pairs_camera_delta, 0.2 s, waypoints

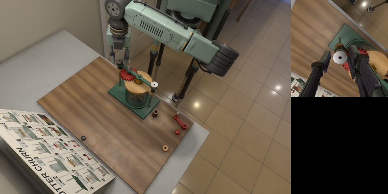R -108 -157 799, -11 54 84, 99 7 8, 37. Base. Camera 807, 11 -54 -84

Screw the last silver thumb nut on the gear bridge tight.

position x=+0 y=+0 z=+0 rotation rx=+3.1 ry=-15.5 rz=-24.0
